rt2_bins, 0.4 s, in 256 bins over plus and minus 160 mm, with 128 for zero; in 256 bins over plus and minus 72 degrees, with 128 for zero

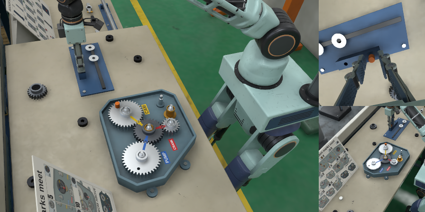R 534 -325 64, 0 0 -100, 6 100 0, 32. Base. Camera 605 551 828, -27 -60 -75, -94 34 7

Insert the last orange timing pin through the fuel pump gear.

0 128 128 128 128 128 128 255 128 128 128
